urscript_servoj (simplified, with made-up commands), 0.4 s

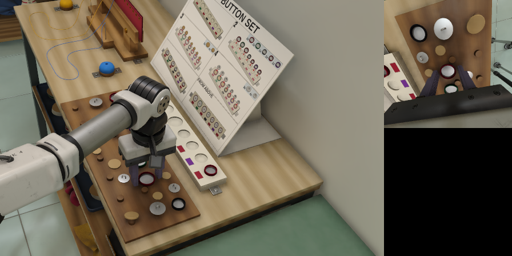R joints 57 102 -89 112 -79 85 -62, 699 0 25, 1 1 -100, -90 -45 -1, 46. Torso joints 551. Camera 716 -663 774, 8 74 -67, 100 -2 10
servoj([0.9924, 1.7791, -1.5614, 1.9561, -1.3778, 1.4896, -1.0745])
rq_move(148)
set_torso([0.551])

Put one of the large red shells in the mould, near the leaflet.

servoj([0.9902, 1.7809, -1.5628, 1.9555, -1.3782, 1.4915, -1.0732])
rq_move(190)
